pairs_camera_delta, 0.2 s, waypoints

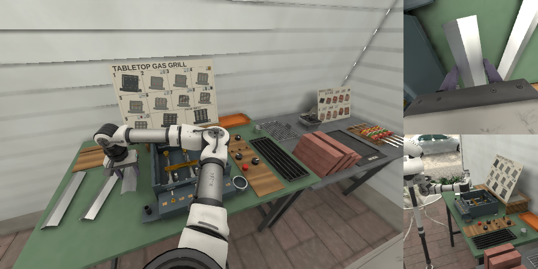R -318 178 596, -1 78 62, -95 18 -24, 55. Base. Head -19 38. Camera 1442, 0 -79 -62

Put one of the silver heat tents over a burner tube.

position x=+25 y=-48 z=-31 rotation rx=+0.1 ry=+0.0 rz=-0.1 grip=-10 | base forward=+0 left=+0 turn_left=+0.0
